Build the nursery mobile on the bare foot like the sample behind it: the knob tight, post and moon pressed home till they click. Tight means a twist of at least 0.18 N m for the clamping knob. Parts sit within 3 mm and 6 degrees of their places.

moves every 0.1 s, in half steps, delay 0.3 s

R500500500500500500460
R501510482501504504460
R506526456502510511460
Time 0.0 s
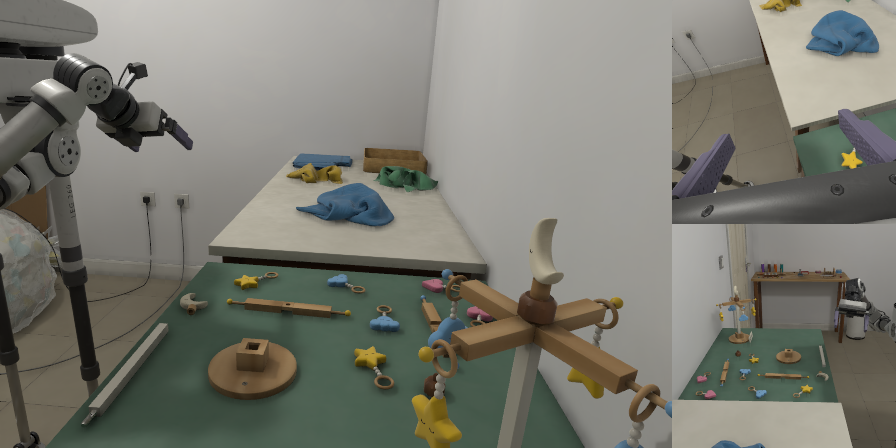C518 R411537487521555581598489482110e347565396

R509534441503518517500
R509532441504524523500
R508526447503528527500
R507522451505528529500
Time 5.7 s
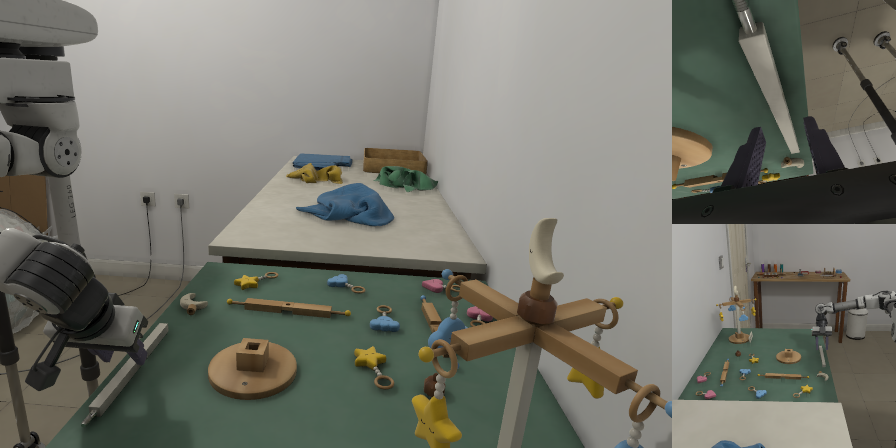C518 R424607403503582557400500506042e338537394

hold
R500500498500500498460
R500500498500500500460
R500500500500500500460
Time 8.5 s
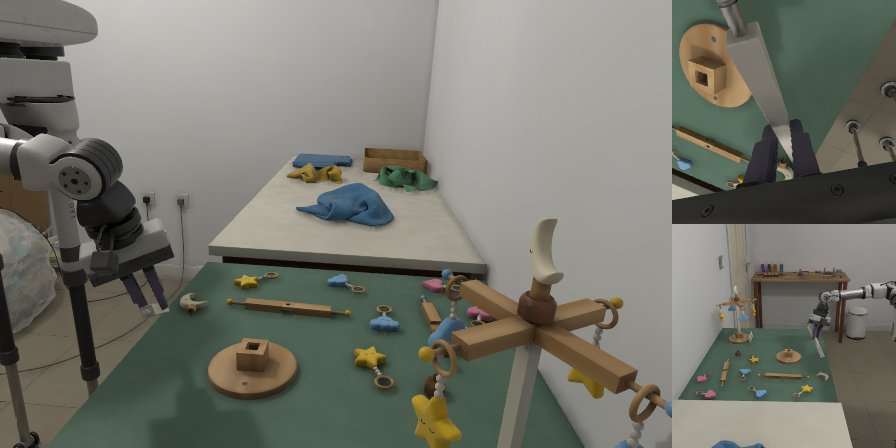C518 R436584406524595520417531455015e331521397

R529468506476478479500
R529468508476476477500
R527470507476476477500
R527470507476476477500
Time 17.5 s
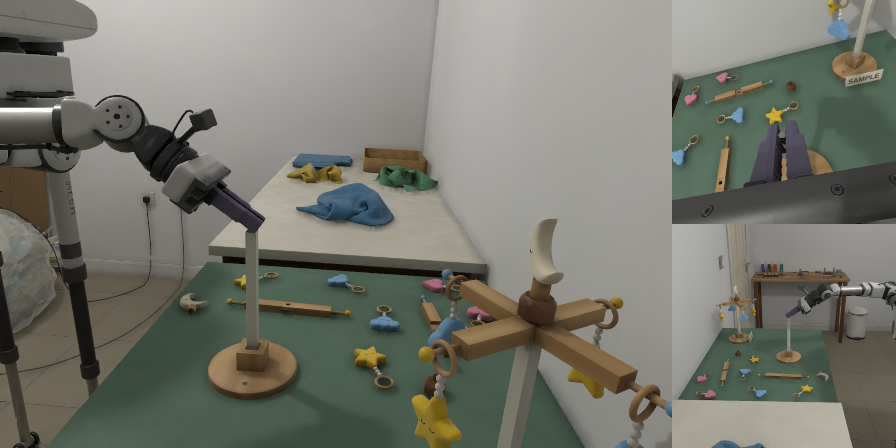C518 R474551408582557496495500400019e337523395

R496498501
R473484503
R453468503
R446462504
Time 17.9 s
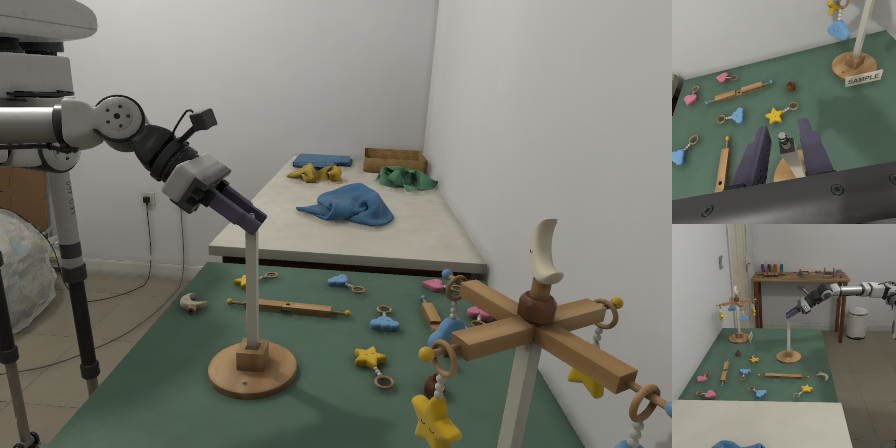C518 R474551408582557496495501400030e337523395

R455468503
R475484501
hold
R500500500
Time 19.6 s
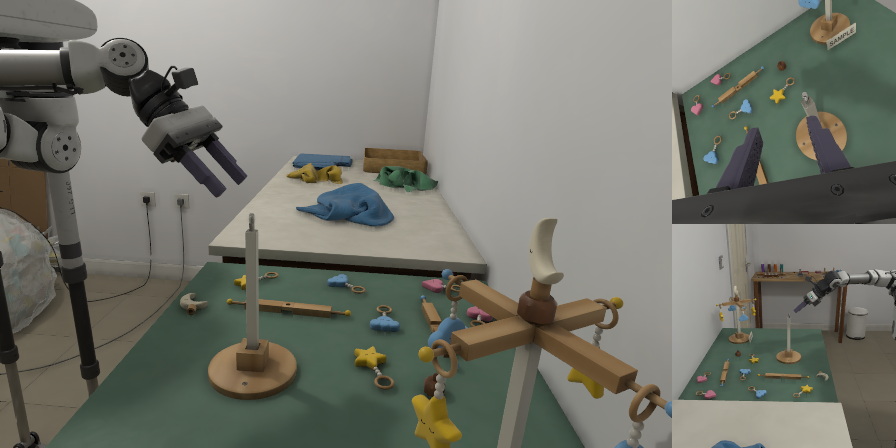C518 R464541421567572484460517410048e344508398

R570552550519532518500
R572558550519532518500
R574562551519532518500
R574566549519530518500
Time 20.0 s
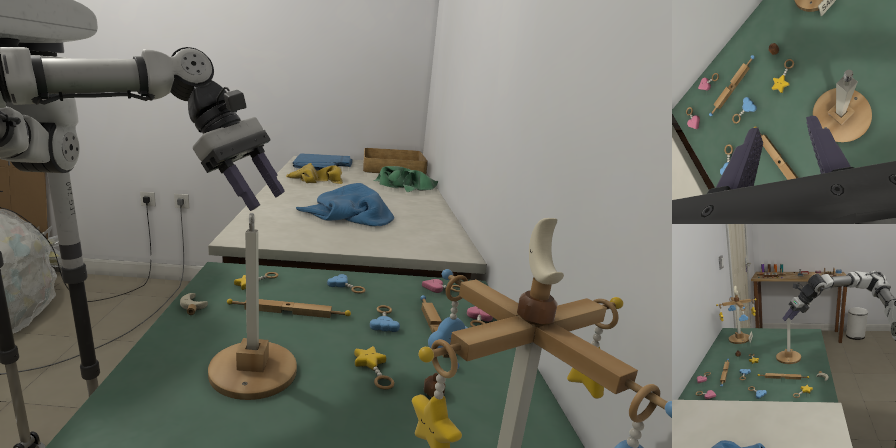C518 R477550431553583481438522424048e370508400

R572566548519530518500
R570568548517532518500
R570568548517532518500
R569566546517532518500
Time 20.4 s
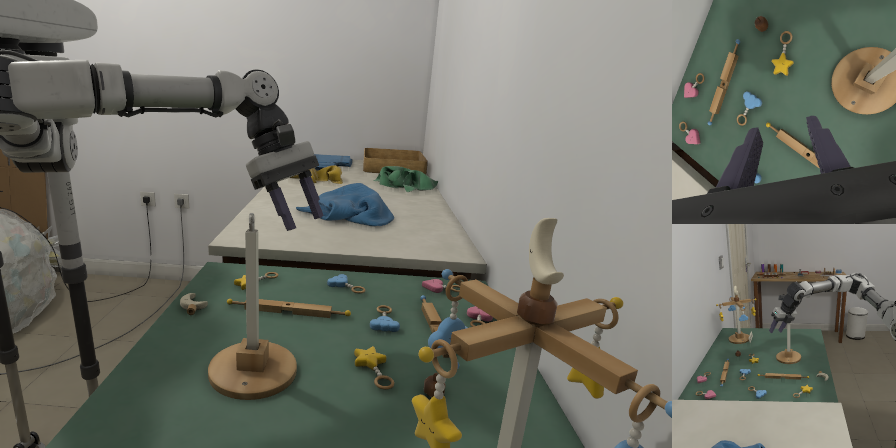C518 R492563442537591482421521443048e394512409

R567564545517530518500
R564562547517530519500
R562558547517532519500
R562554547517532518500
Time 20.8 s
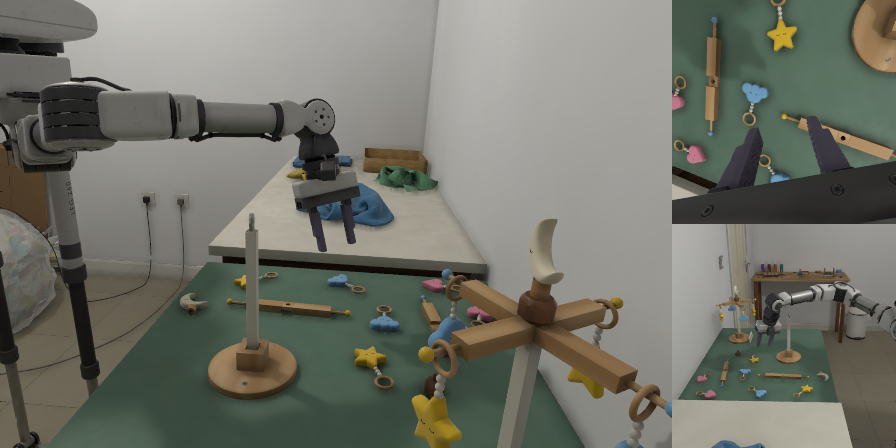C518 R506577451520597488407515465048e415521422

R562550547515528515500
R555542543510520510500
R544530537505510505500
R527514519
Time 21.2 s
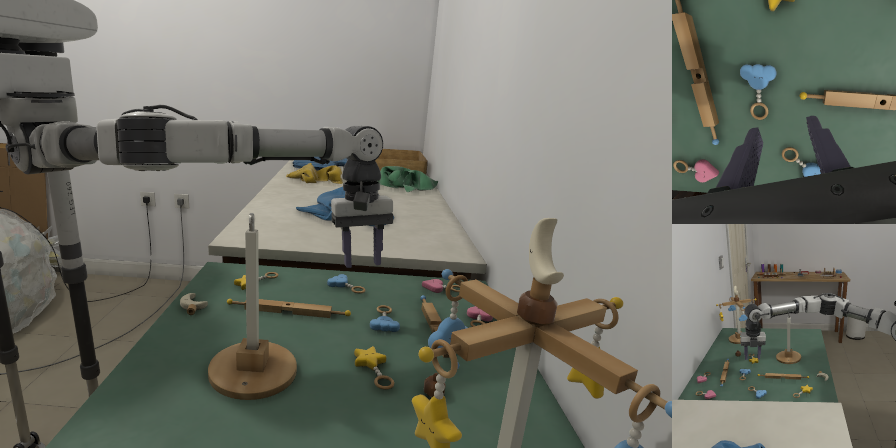C518 R519589461504600497401504487048e431531442

R511504506
hold
hold
B504499500
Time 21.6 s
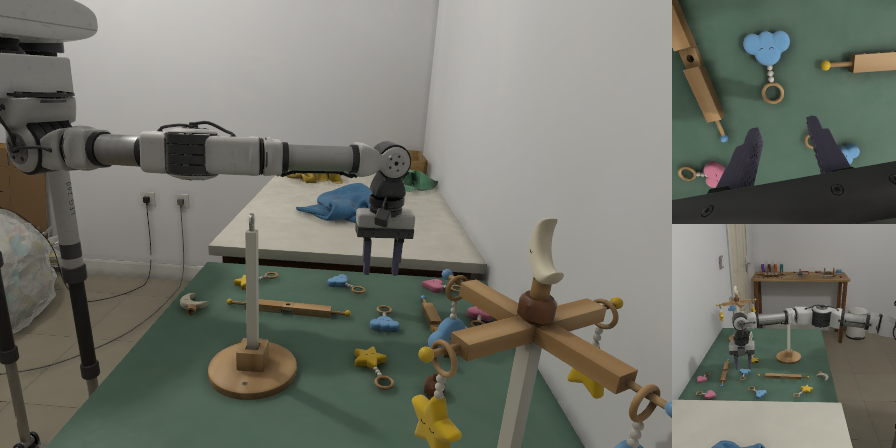C518 R526594468500600500400500494048e437535455

R500498500500502500500 B515496500
B531491500
B546487500
B553486500
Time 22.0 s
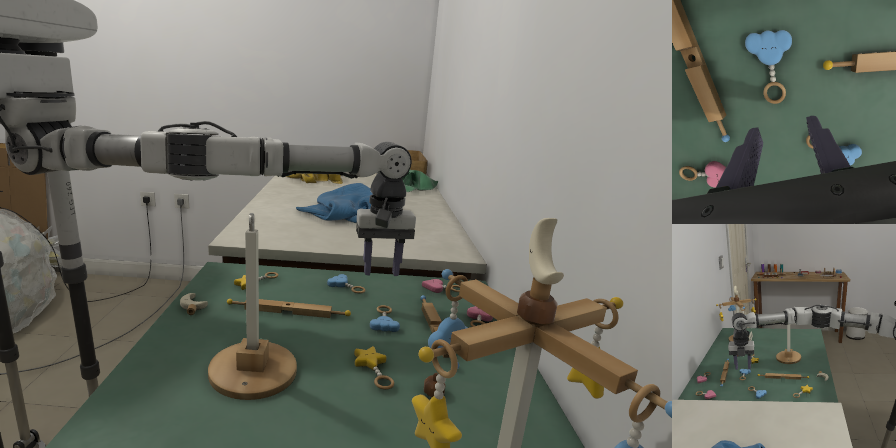C518 R527594467500600500400500494048e438535454

B552486501
R500500502 B544488501
B531492500
B514496500
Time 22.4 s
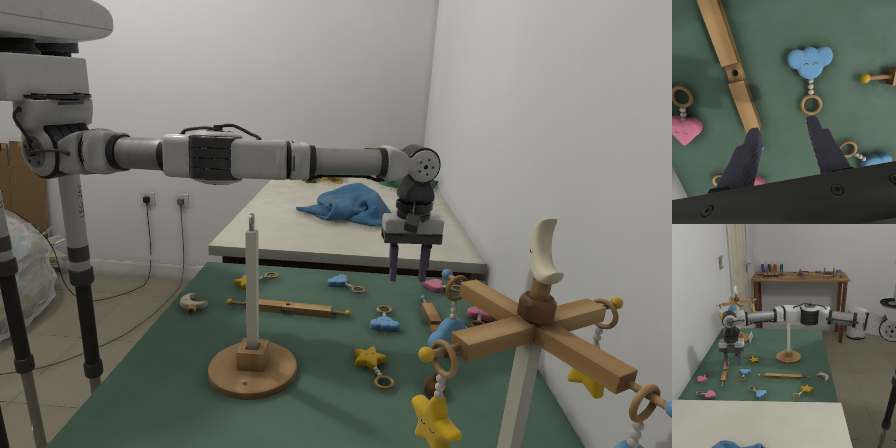C518 R544595458500600500400500495048e456535444

hold
hold
hold
hold
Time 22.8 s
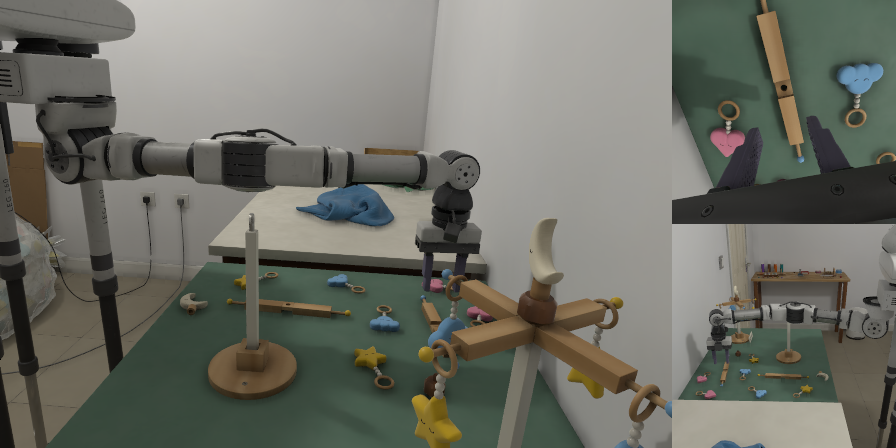C518 R554595453500600500400500495048e464535440

hold
hold
hold
hold
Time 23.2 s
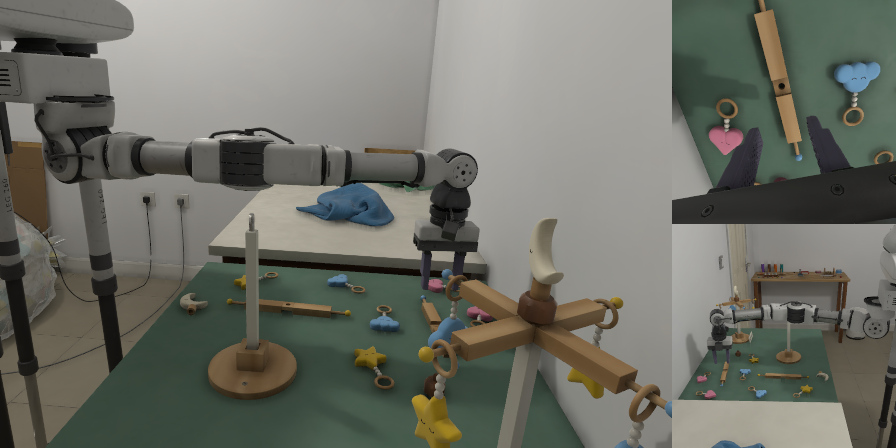C518 R553595454500600500400500495048e464535441

R498510498
R498516498
R498516498
hold
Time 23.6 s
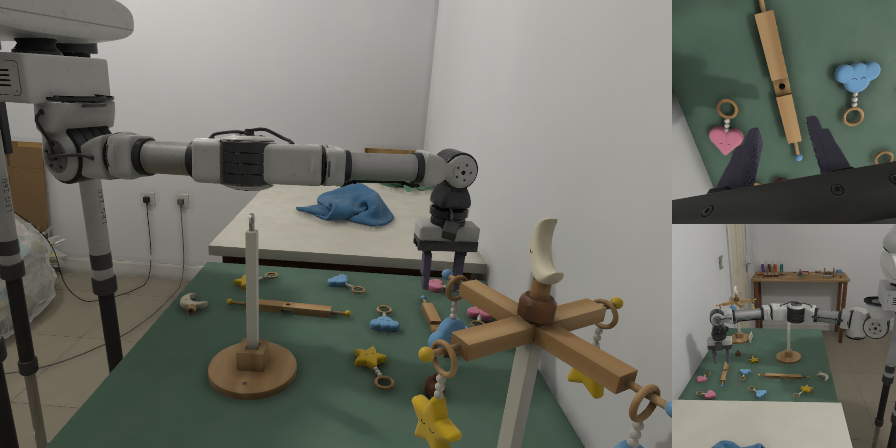C518 R553594453500600500400500495048e464535440

hold
hold
R498526500
R496552499
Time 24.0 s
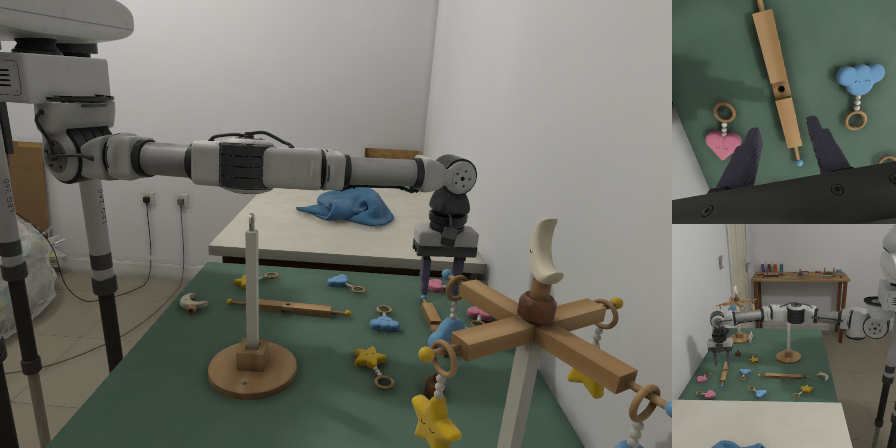C518 R553597453500600500400500495048e464536440

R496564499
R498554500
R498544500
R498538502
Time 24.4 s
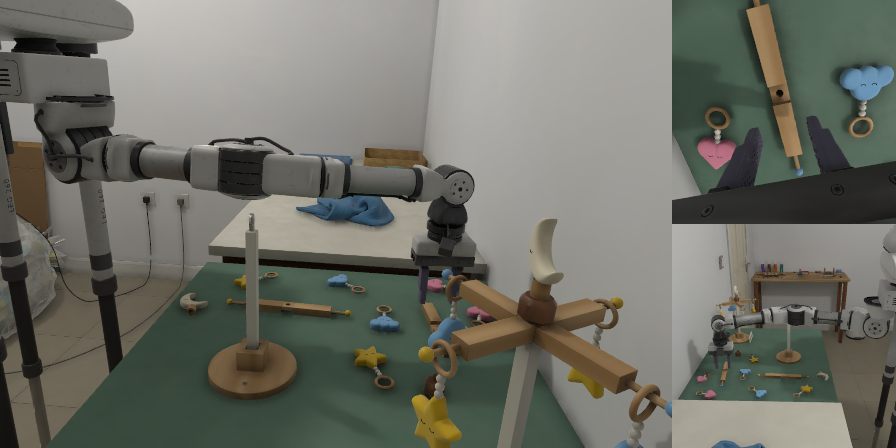C518 R553605453500600500400500495048e463540439

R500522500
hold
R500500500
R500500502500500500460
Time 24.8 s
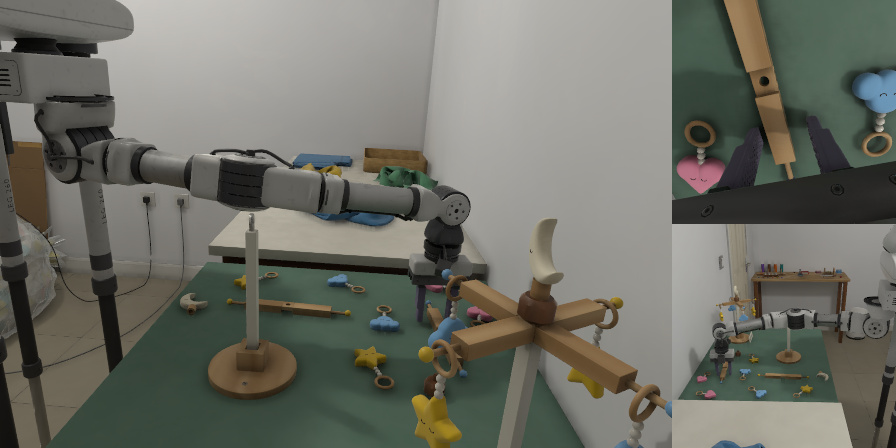C518 R552613453500600500400500495048e463543439

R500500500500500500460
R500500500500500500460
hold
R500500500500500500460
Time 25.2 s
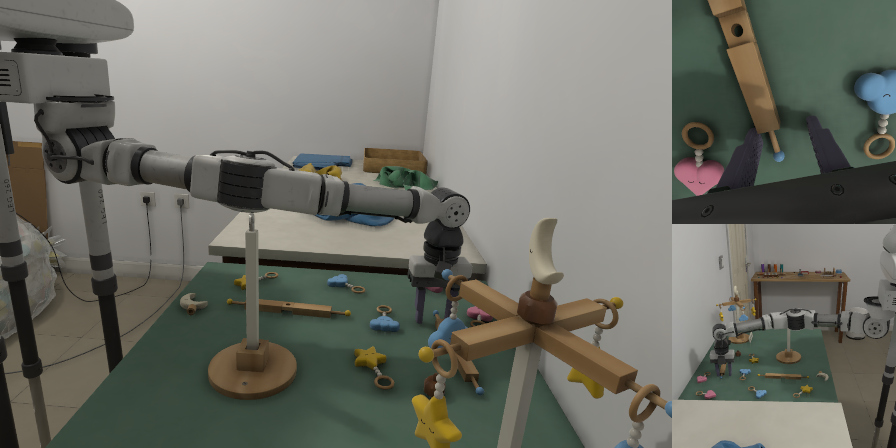C518 R552613453500600500400500495048e463544439

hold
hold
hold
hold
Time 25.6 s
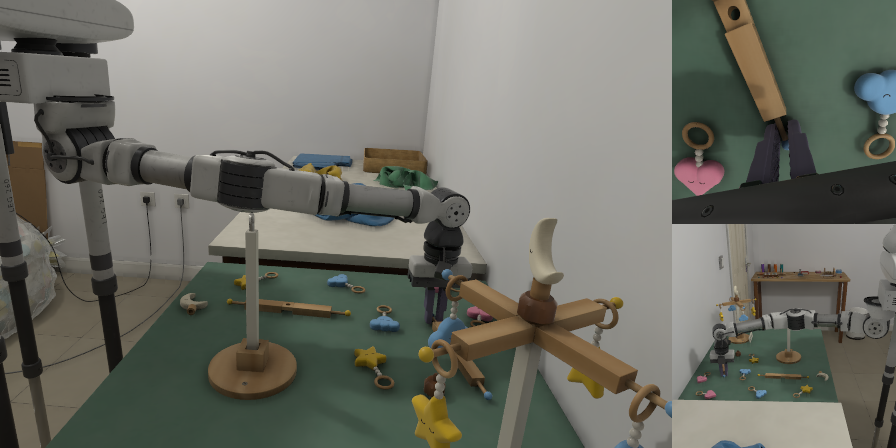C518 R552613453500600500400500495007e463544439

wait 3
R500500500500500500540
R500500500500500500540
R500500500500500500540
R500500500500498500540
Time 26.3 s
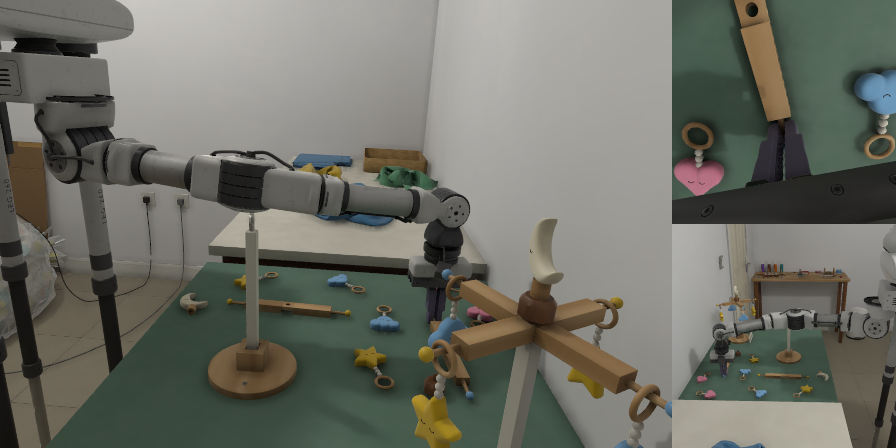C518 R552613453500600500400500495005e463544439

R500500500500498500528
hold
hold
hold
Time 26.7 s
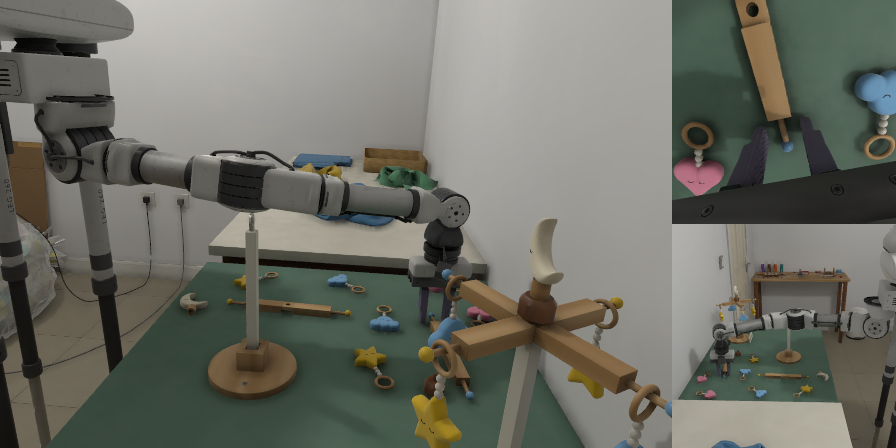C518 R552613453500600500400500494045e463544439

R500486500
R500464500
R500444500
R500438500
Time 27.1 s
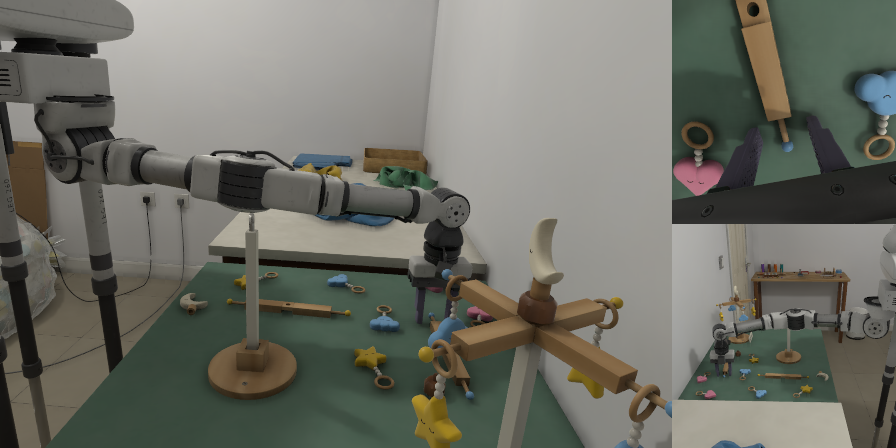C518 R552612453500600500400500494048e463543439

R500442500
R500454502
R500470502
R500486500
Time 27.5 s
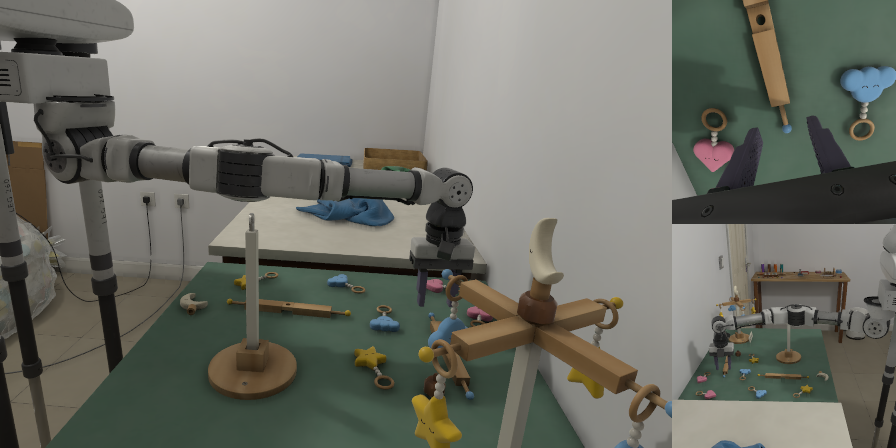C518 R552600453500600500400500494048e463537438

hold
R500500500
hold
R499500485498502502500
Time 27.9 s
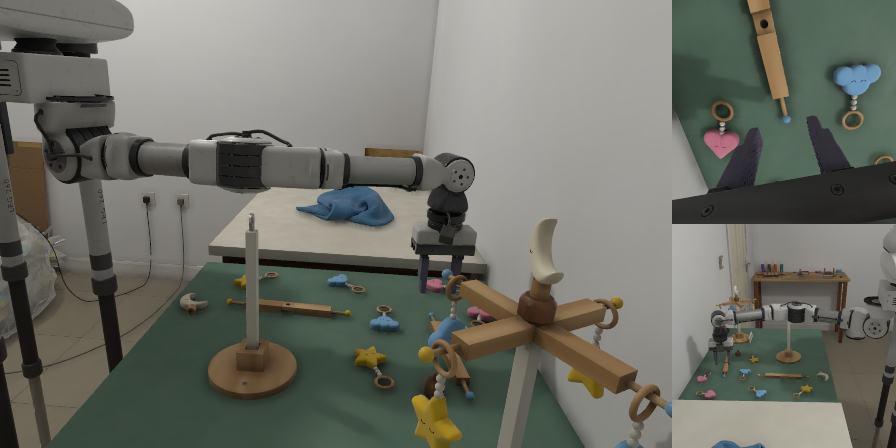C518 R552596453500600500400500494048e463535438

R496498458496504501500
R495494432
R497488418
R502494427
R508506449502500500500
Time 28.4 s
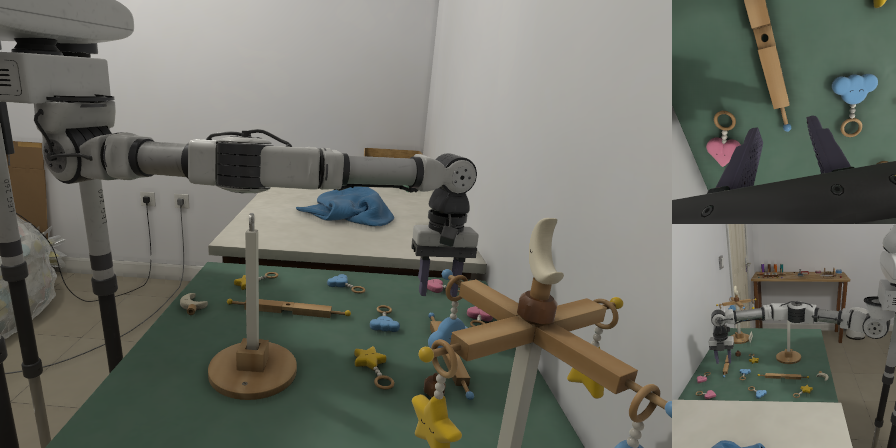C518 R552596446500600498400499496048e462535436

R508514471502498500500
hold
hold
hold
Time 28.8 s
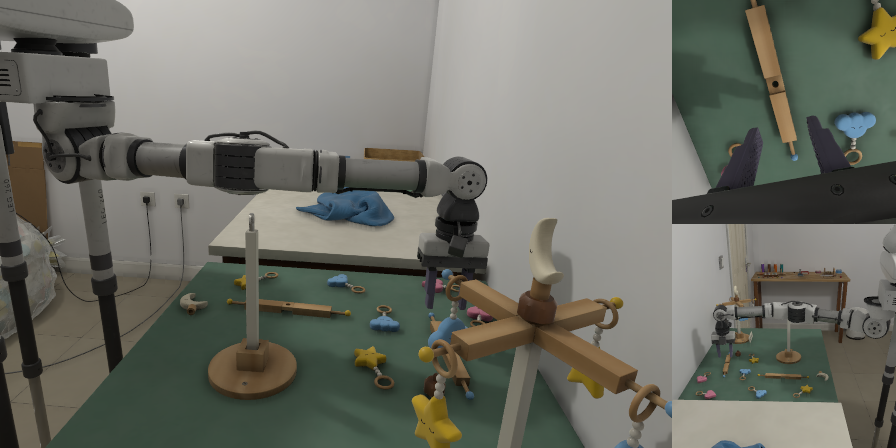C518 R553596435499600499400499495048e463536438

R502500498
R502504498
R500528500
R500552500500500498500
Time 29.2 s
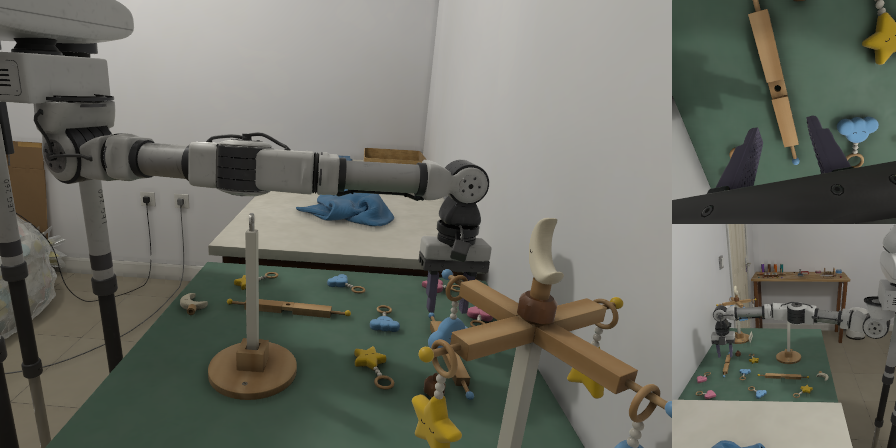C518 R553596434500600499400500495048e463536438

R500564498
R500556498
R500546500
R502538500
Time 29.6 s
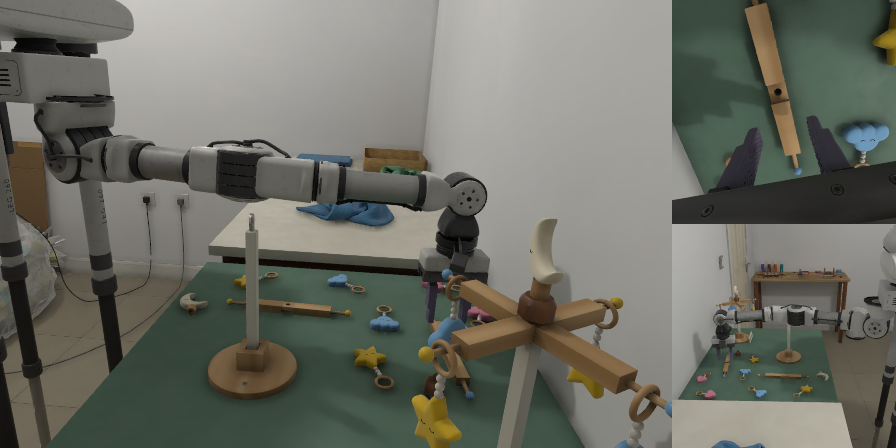C518 R553605434500600499400500495048e463540438

R500524500
hold
hold
R502498500502500500460
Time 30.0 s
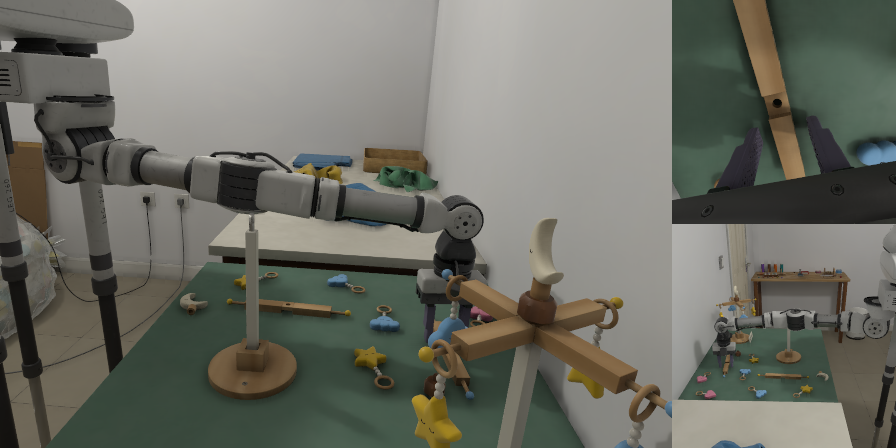C518 R553613434500600500400500495048e463545439

R502500500502500500460
R500500500500500500460
R498500500498500500462
hold
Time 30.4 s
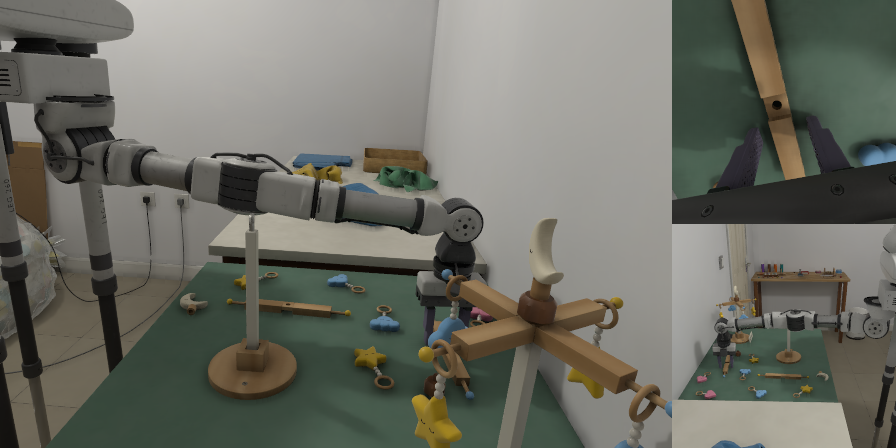C518 R554613434500600500400500495039e464545441

hold
hold
hold
hold
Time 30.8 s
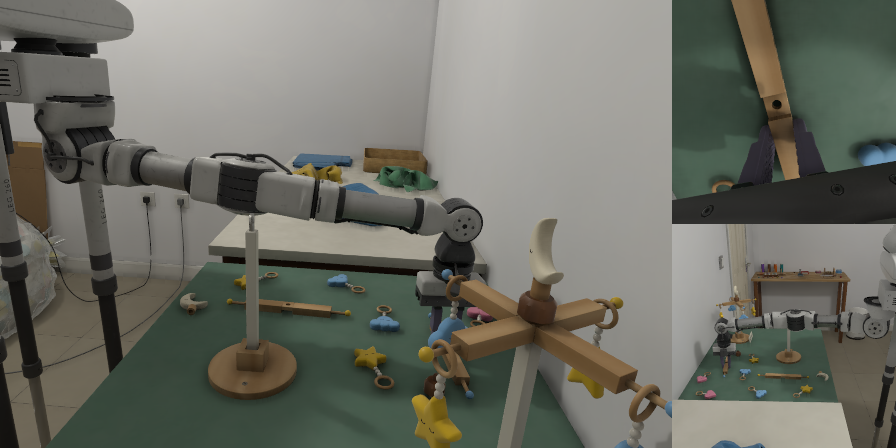C518 R553613434500600500400500495021e463545439

hold
R500464502
R495426503502500500500
R483394505502498502500
R470390507503498505500
R458390504503498507500
R447394502503498507500
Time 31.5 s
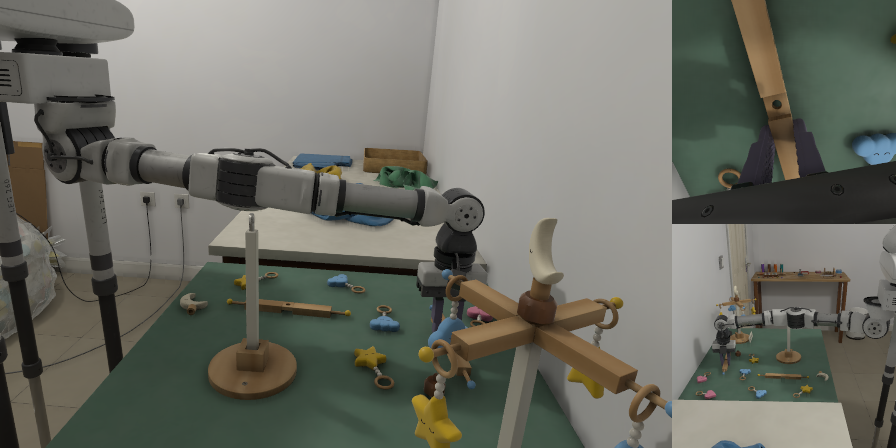C518 R553603434500600500400500495021e462538434

R437398498503498507500
R430402495
R427406490501502504500
R421410485
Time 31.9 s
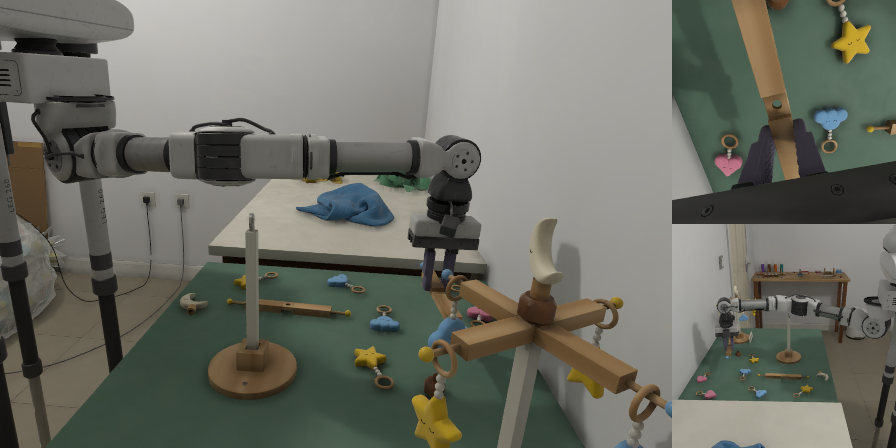C518 R544581435497600501400497493021e454526422

R418416482
R414420479502502502500
R411426477502504502500
R408430472500504500500
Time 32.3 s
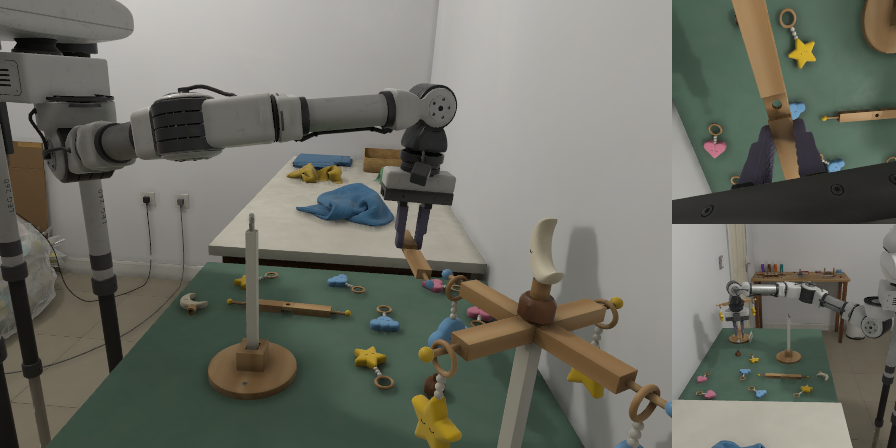C518 R529562433495600502400495494021e442515410

R406434470500506500500
R404438467500506498500
R401446467498508498500
R397456466499508496500e398482458
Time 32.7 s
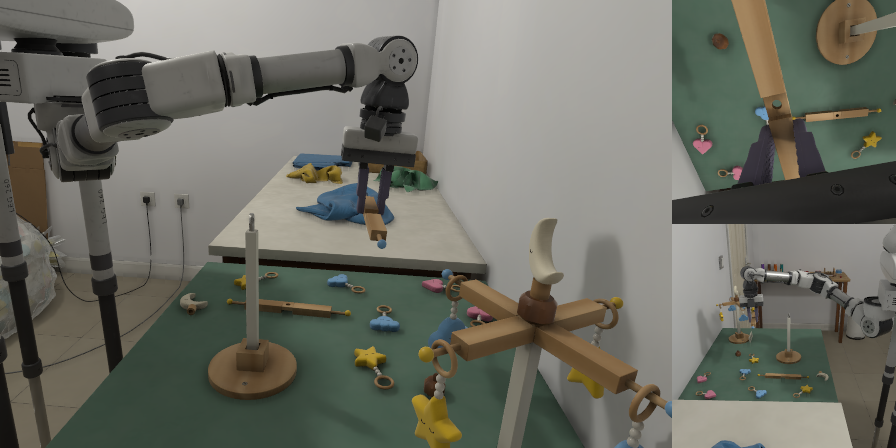C518 R510547427495600501400496496021e426506399

R396476468499508496500
R404502471499508496500
R433528487498506498500
R467542502
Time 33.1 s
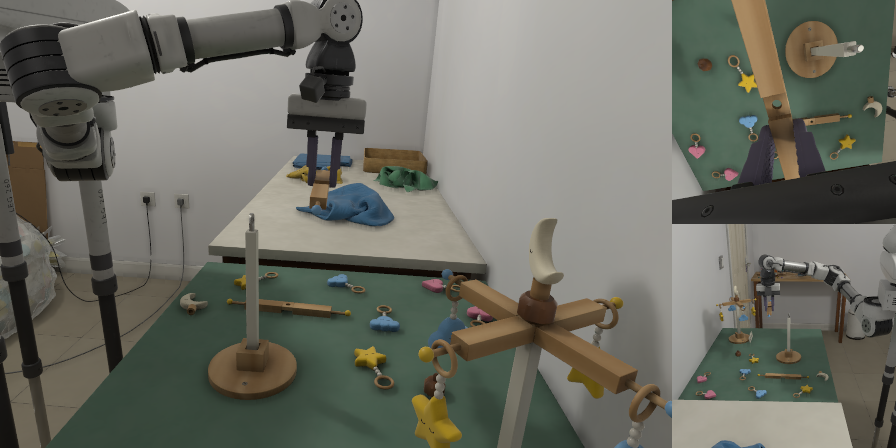C518 R490537420498600500400498501021e405501391

R491534506
R497516504
hold
hold
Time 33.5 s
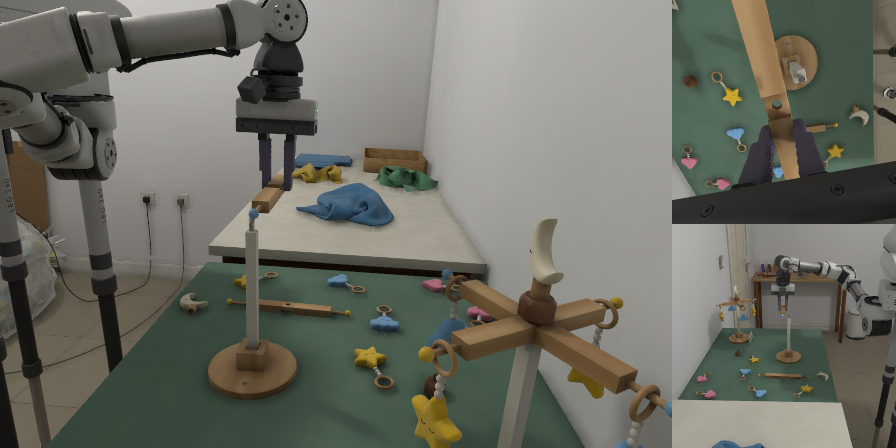C518 R478543418500600499400500505021e396504387

R489502494
R476504487
R468504486
R472504486
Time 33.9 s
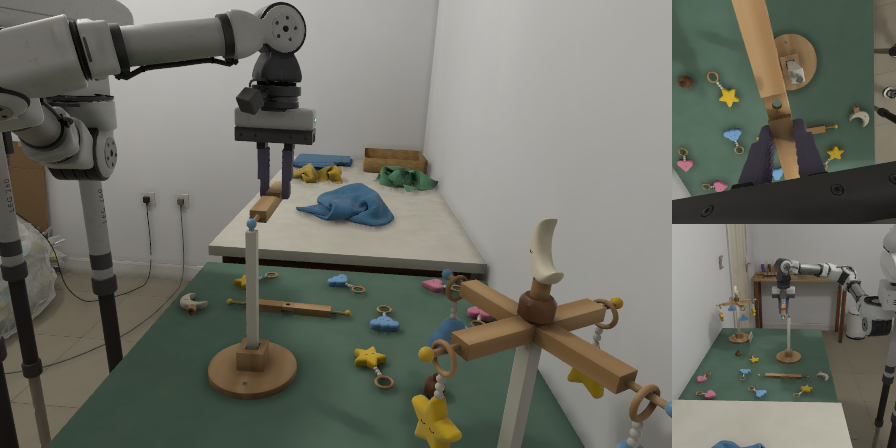C518 R478544418500600500400500505021e395504387

R480508490
R489512496
R494510499
R498506502
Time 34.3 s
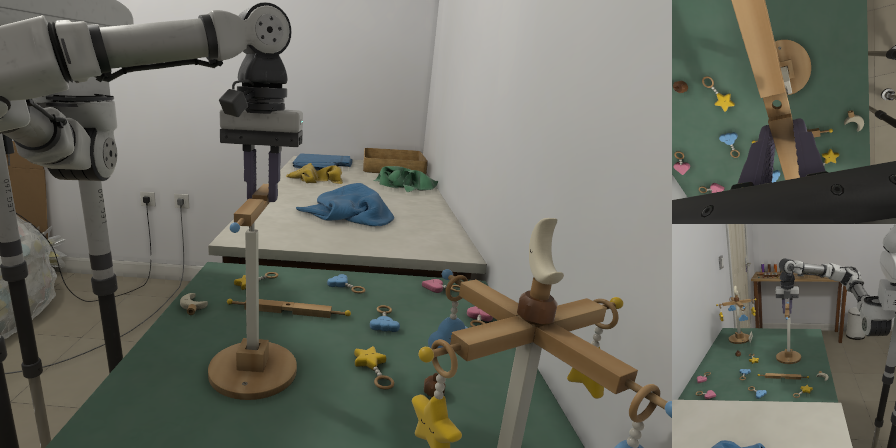C518 R472545416500600500400500505021e389505385

R500502500
R500502498
R503502496
hold
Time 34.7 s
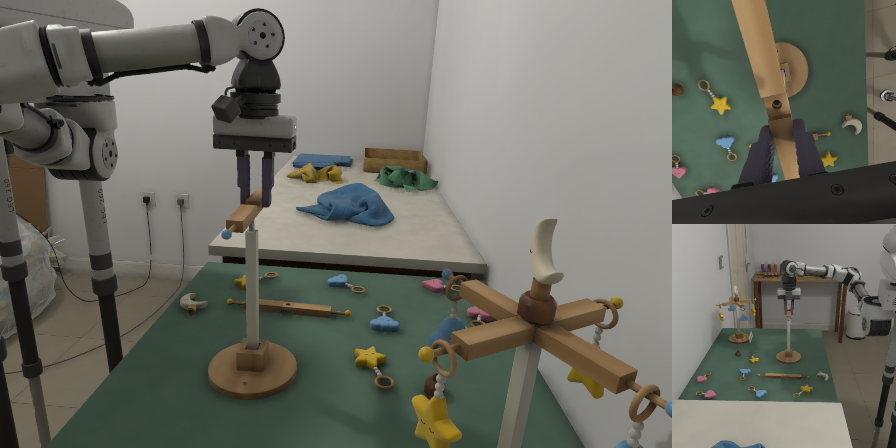C518 R471546415500600500400500505021e388506385

R504500501
R502500502
R500502502
R498506502
